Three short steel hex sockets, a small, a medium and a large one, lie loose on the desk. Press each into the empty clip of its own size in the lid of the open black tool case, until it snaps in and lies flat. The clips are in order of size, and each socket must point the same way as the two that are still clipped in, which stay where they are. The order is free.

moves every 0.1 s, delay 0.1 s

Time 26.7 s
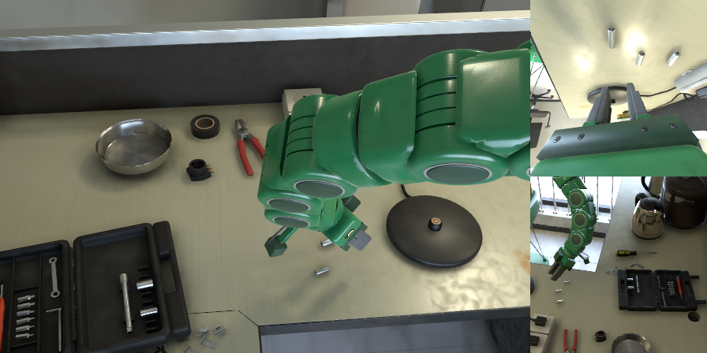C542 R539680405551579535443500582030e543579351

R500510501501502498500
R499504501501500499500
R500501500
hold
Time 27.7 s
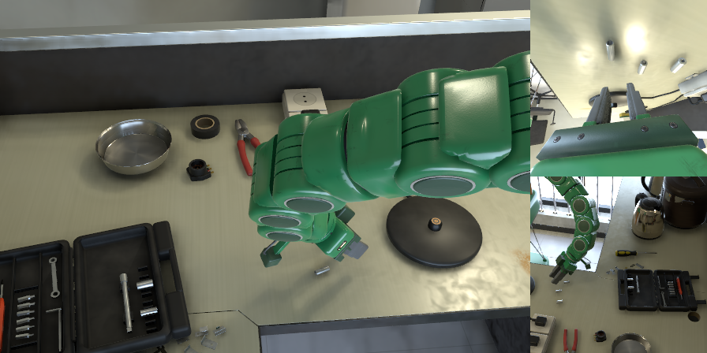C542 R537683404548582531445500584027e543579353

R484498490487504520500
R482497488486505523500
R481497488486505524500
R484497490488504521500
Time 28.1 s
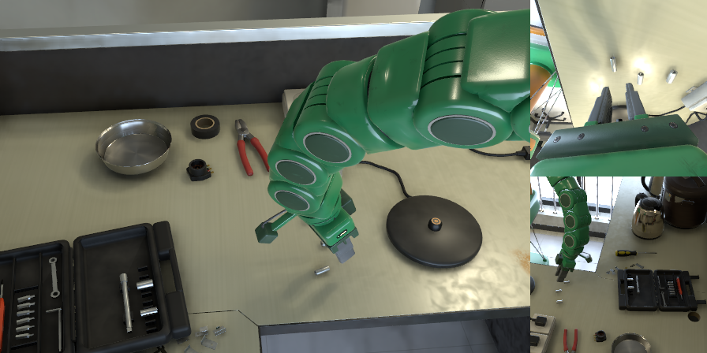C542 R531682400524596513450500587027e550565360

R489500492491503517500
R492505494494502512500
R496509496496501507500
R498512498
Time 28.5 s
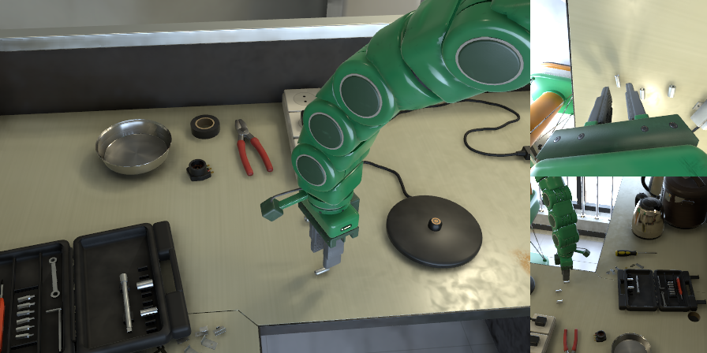C542 R526683396501600500454501589027e555562368

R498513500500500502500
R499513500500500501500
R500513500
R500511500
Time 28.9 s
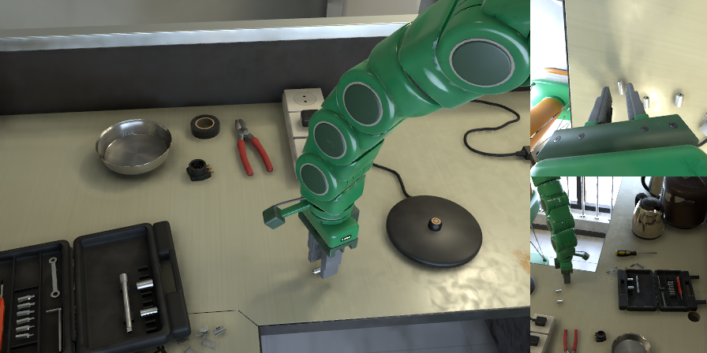C542 R525690396500600500454500589027e554566370

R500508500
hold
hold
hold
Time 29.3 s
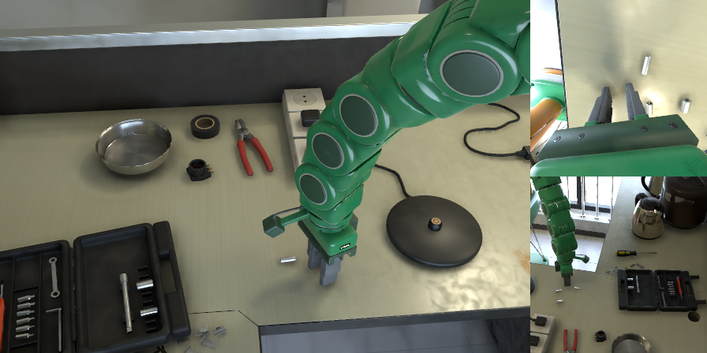C542 R525692396500600500454500589027e553568370

hold
hold
R500502501
R500503501
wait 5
R500494500
R499483501
R497477502500502500500
R493477503500505500500
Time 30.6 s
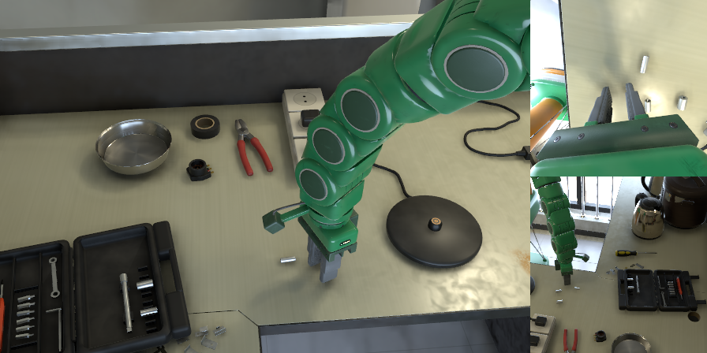C542 R525687397500600500455500589027e555563369

R482485507500510500500
R473495510500515500500
R473504510499516500500
R477509509500513500500
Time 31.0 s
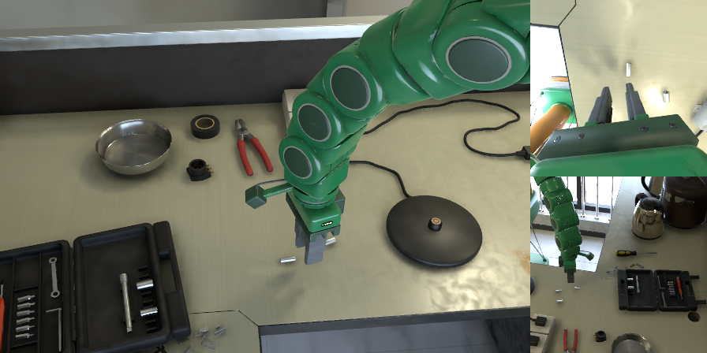C542 R516682400500600500470500596027e551566370

R486515507500508500500
R496521502
R500519500
R500512500
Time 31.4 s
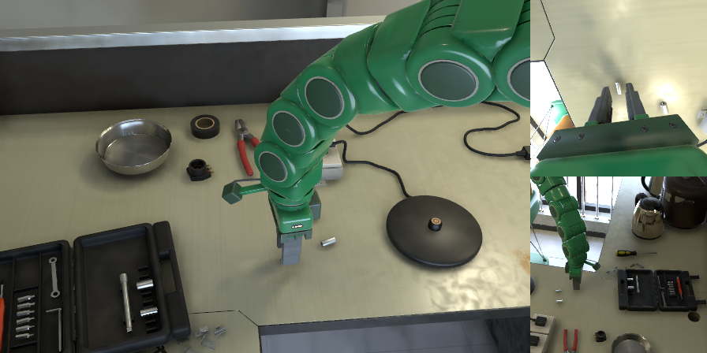C542 R511690402500600499480501598027e548573373

R500505500
hold
hold
R500500500
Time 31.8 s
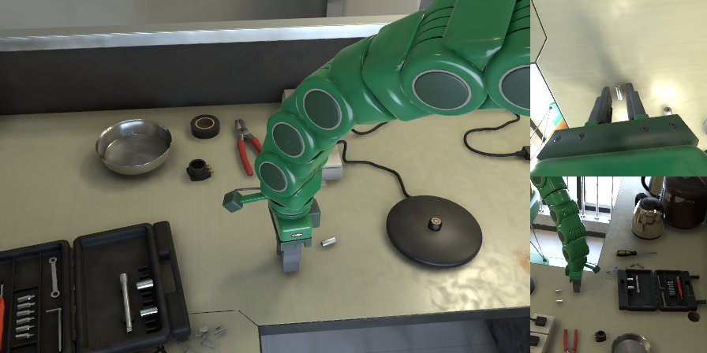C542 R511691402500600500480500598027e548574374

hold
hold
R500500500500500500479
hold
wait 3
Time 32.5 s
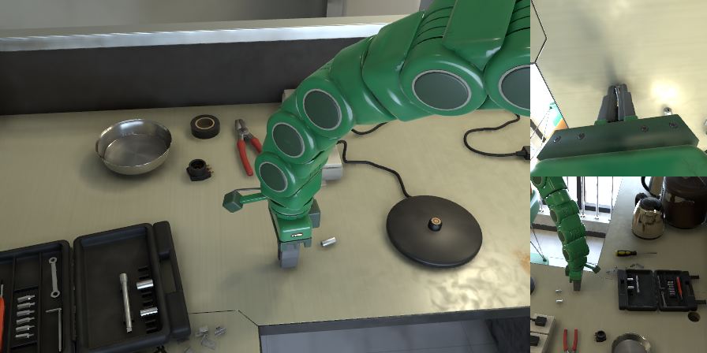C542 R511691402500600500480500598008e548574374

hold
R500494500
R500484500
R497475498
R491469494
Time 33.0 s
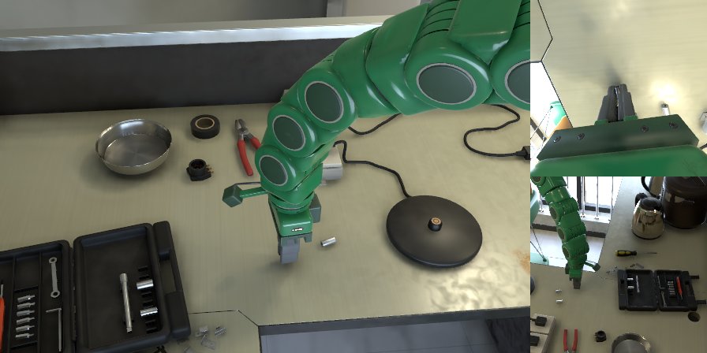C542 R510683402500600500480500598008e549570372

R480473486
R467483479500499500500
R457493473
R452498468500499500500
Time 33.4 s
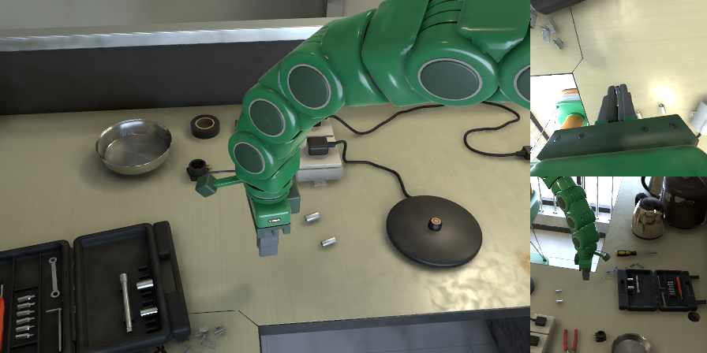C542 R495677392500600500479500598008e544568366

R448499466
R447500466499498501500
R450500468
R453500469500499501500e474526491
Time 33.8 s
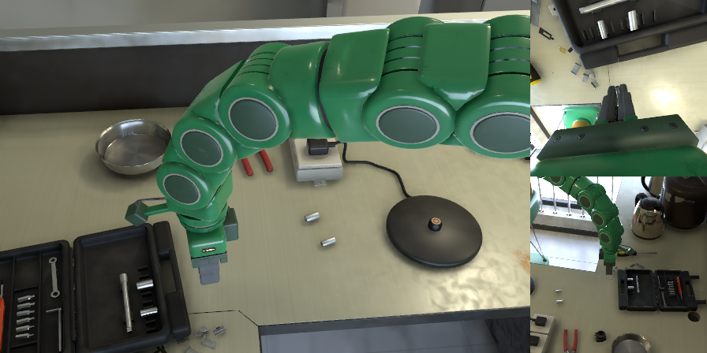C542 R473676377500600500477500597008e534578361

R460501473500499500500
R469502479
R476504486
R484511490500499501500
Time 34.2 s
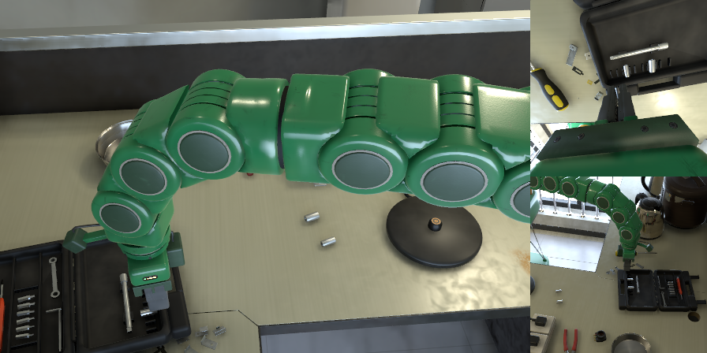C542 R461677370501600500476500597008e525589358

R490514493
R496513497
R500509499
hold
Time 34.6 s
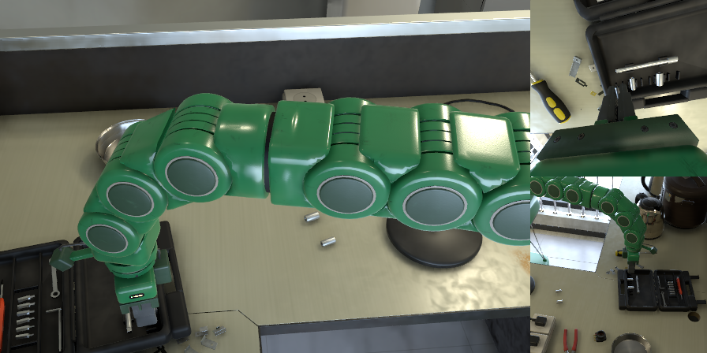C542 R459683368500600500475500597008e523595358

R500500500
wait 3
R501502502500499500500
R502504503500498500500
R502507502500498500500
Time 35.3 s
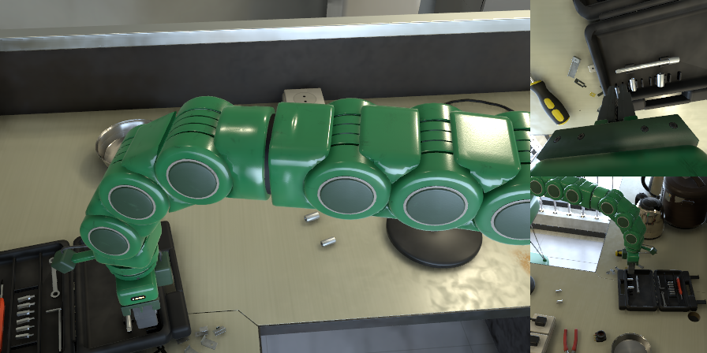C542 R459683368500600500474500596008e523595358

R501509500
R500506500
hold
hold
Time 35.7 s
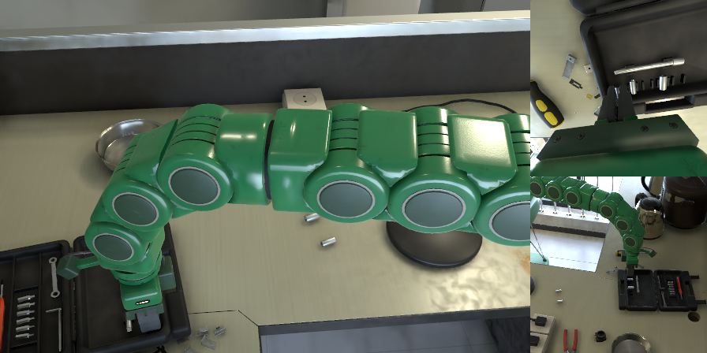C542 R459686369500600500473500596008e523597358

hold
hold
R501501500
R501503500
R501504500
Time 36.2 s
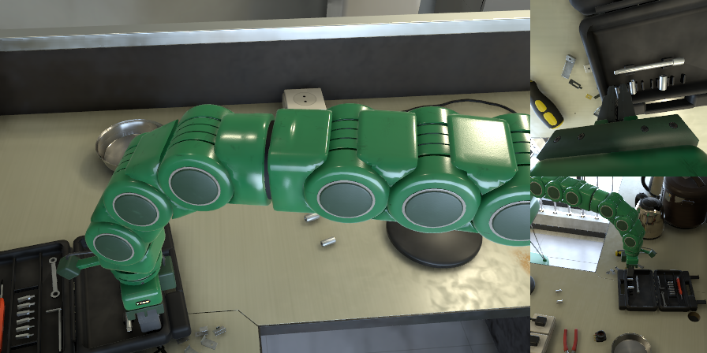C542 R459687369500600500473500596008e523597358

R501503500500500500506
R500499500
R500496500500500500493
R500495500
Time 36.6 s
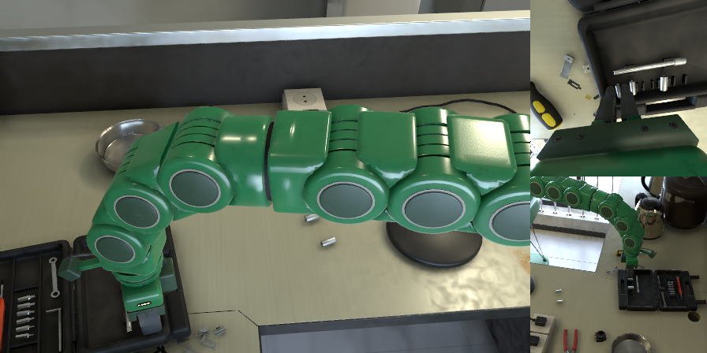C542 R459686369500600500473500596005e523597358

hold
hold
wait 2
R500502500500500500495
R500505500
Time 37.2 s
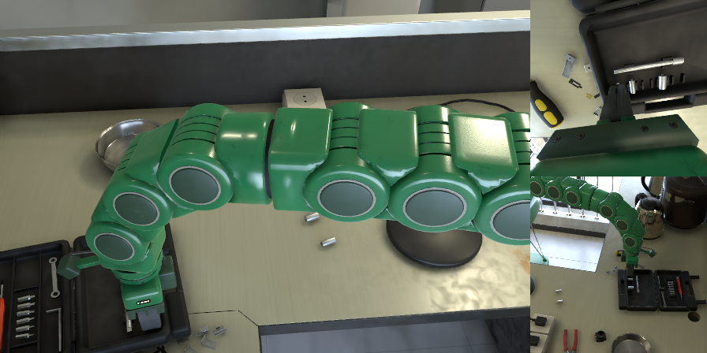C542 R459686369500600500473500596003e523596358

R500507500
R500507500
R500508500
R500511500
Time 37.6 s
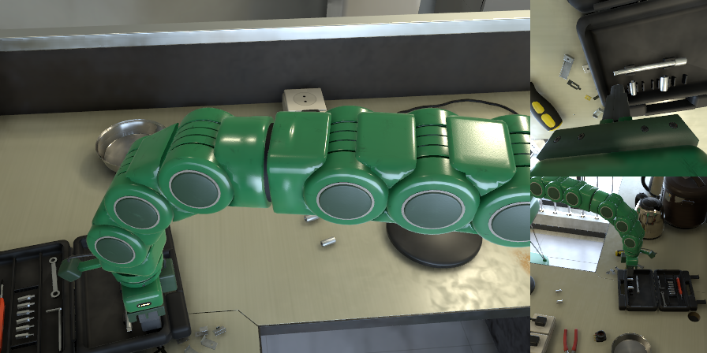C542 R459688369500600500473500596000e523597358

R500513500
R500514500
hold
R500500500500500500510
R500500500500500500505
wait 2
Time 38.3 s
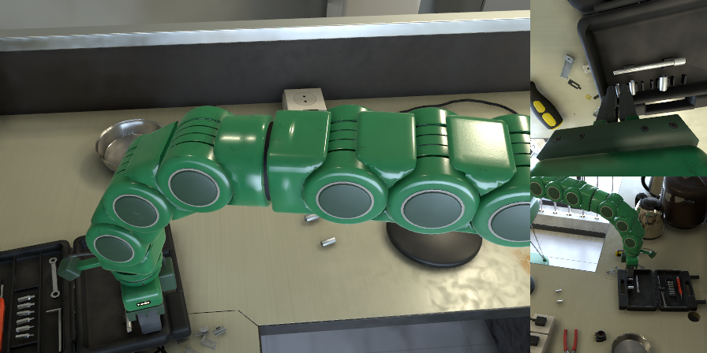C542 R459687369500600500473500596000e523597358

hold
R500499500
R499491500
R499481500
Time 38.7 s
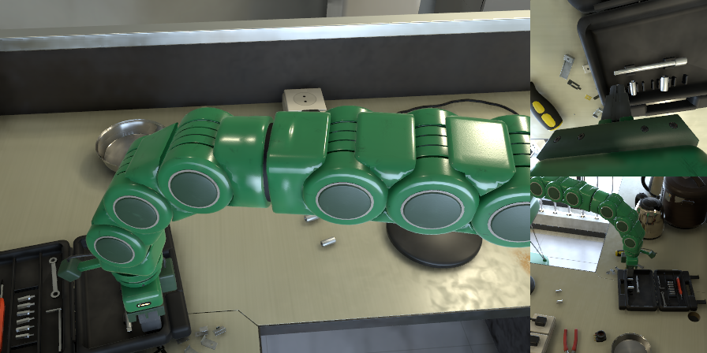C542 R459687369500600500473500596000e523596358

R503475503
R508477508500500500532
R517486516500499500500
R527495524500498500500
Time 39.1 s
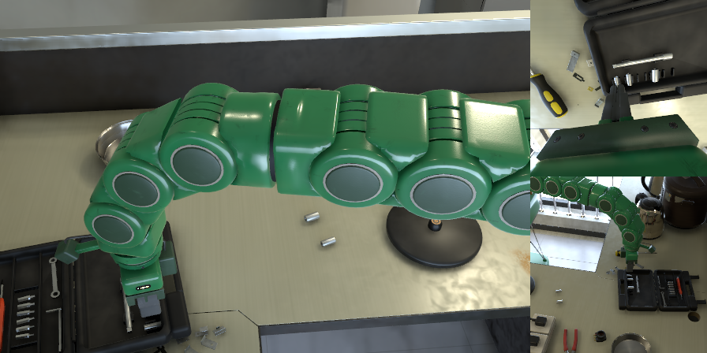C542 R463678372500600500472500596016e526587360

R535498532501498501500
R542501538501498501500
R543500541501498501500
R545501542500498501500
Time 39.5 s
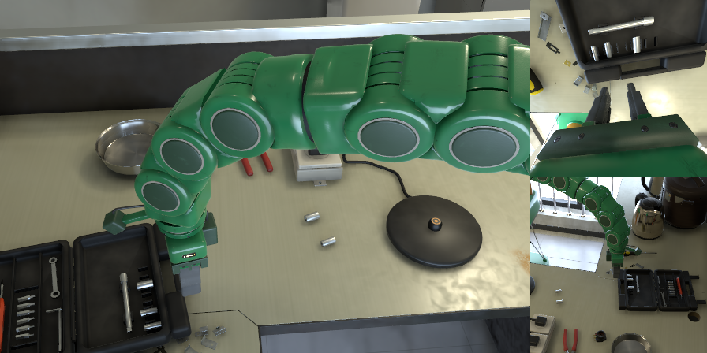C542 R480678388498600501469498595032e537576365

R545500542500498501500
R545501541501498501500
R546501541501498501500
R544501540501497501500
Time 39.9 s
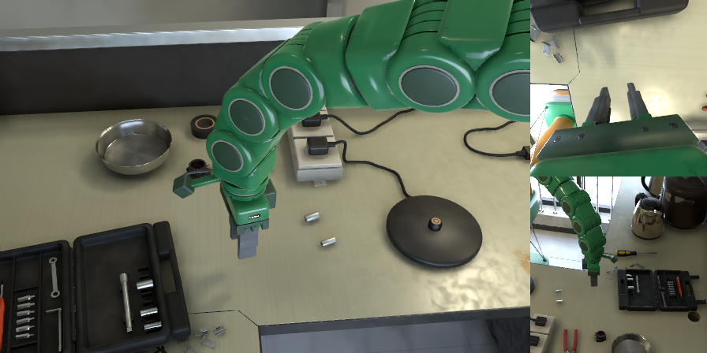C542 R500678406495600501467497594032e548569375

R542501538
R537500535501498501500
R531501529
R523503521501499500500
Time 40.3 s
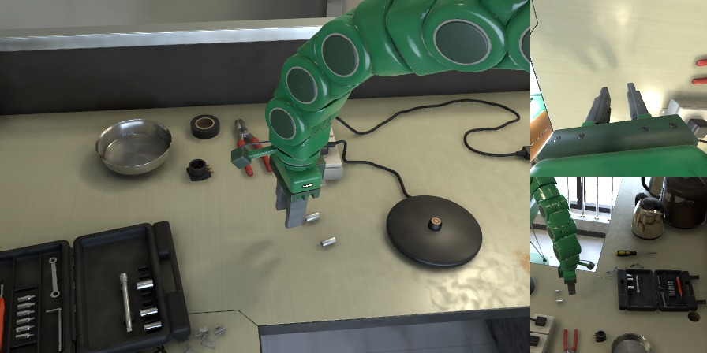C542 R517679421493600502464496593032e558566385

R516510515
R511516511500499500500
R506520506
R503521503
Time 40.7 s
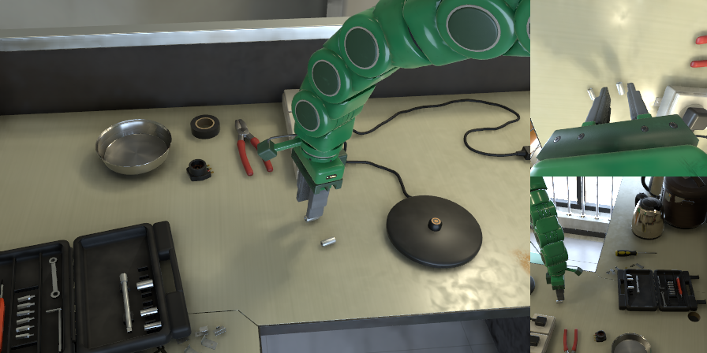C542 R522685426493600502463496593032e560570391

R501517501
R500512499
R500505499
hold
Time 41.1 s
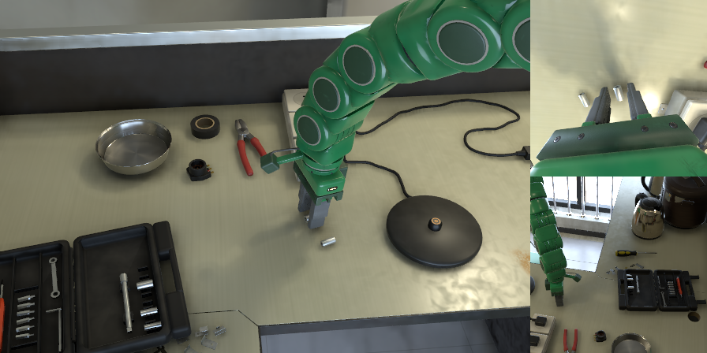C542 R522691426493600502463496593032e559574392

hold
hold
hold
R500500500500495500500
R500499500500491500477
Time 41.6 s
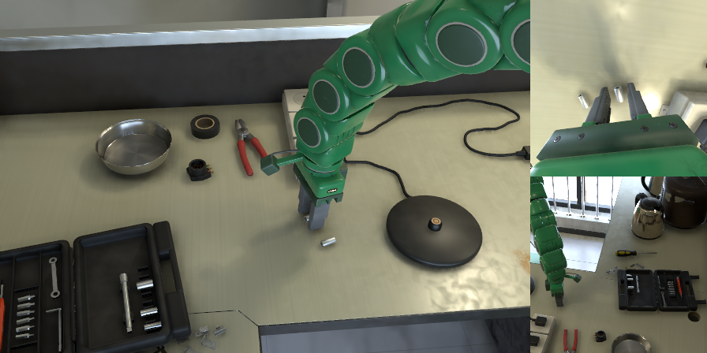C542 R522691426493600502458496591030e559574392

R500499500500493500500
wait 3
R500500500500500500496
hold
hold
R500490499
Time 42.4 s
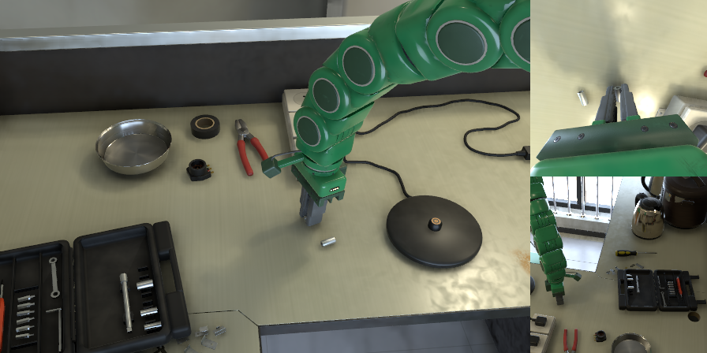C542 R522690426493600501454496589013e560573392

R499480499
R493472497500501500500
R485471493500502500500
R472478487500503500500
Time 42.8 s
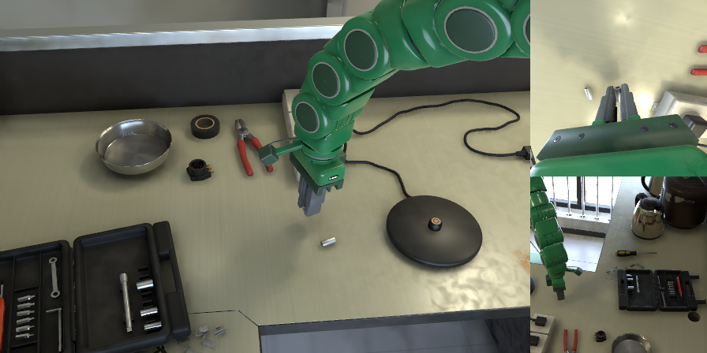C542 R519680425493600502455495589013e560566388

R460489482500503500500
R451496478500503500500
R446499475500504501500
R444500473500505501500
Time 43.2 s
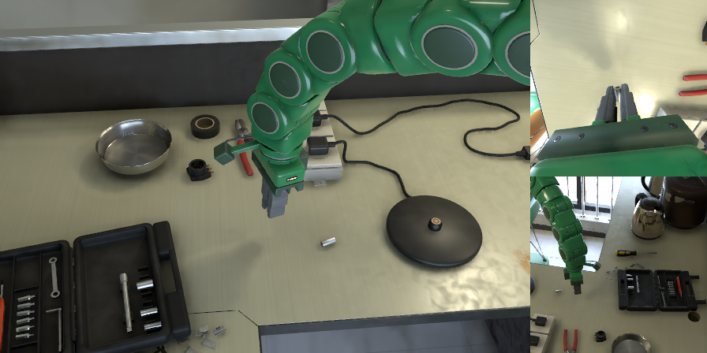C542 R499677415494600502460496592013e549571382

R444500475500505501500
R447500475500504501500
R450501477500504501500
R455500479500503501500
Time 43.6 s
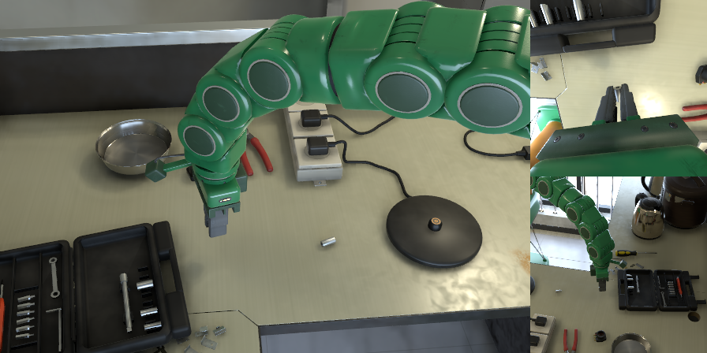C542 R474677404494600503467496594013e537582378

R462500483500503501500
R465500484500503501500
R469500486500503501500
R473501488
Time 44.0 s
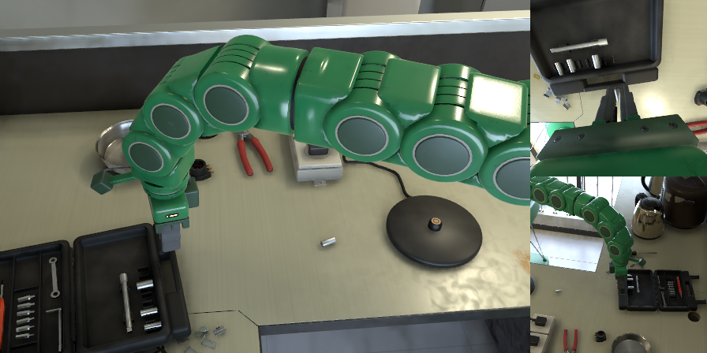C542 R461677397494600503471496595013e528595375

R476502490500502501500e481526489
R481509491e482521487
R487513494500501500500e485516487
R494518496e491508490
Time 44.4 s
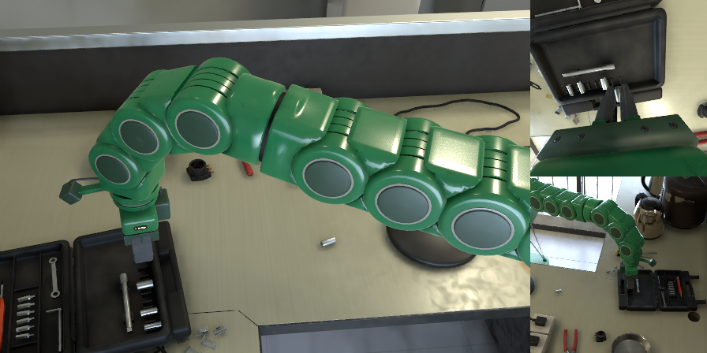C542 R452680394493600502473496596013e521606370

R499518499
R500514500
R500510500
hold
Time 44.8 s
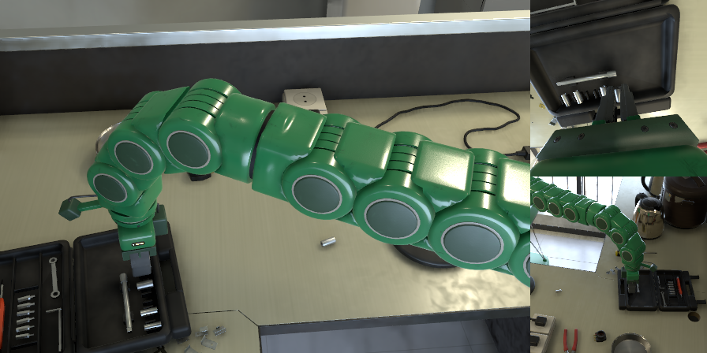C542 R452686394493600503473496596013e519608369

hold
hold
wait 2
R500501500
hold
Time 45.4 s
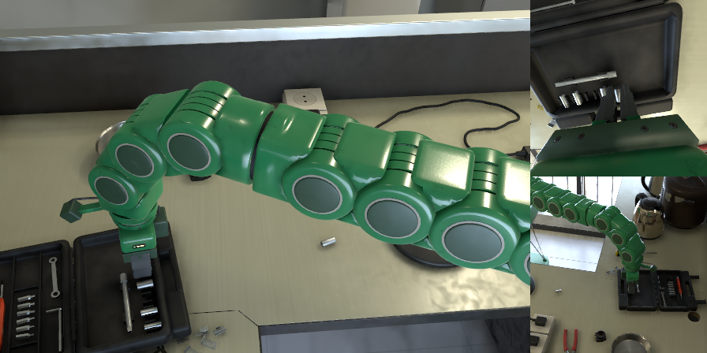C542 R452686394493600503473496596013e520608369

R500502499
R500503499500500500510
R500499499
R500495500500500500489
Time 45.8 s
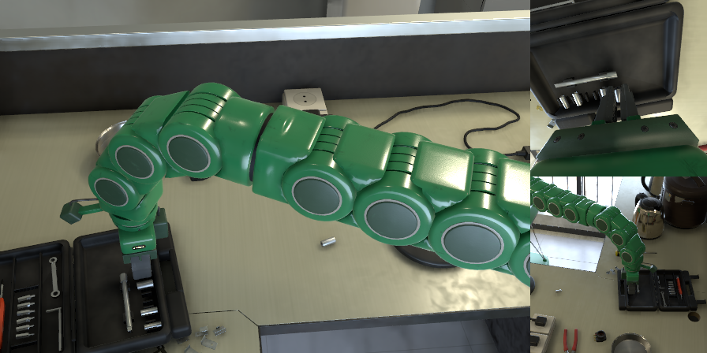C542 R452687393493600503473496596023e519608369

R500494500
R500496500
hold
R501500500
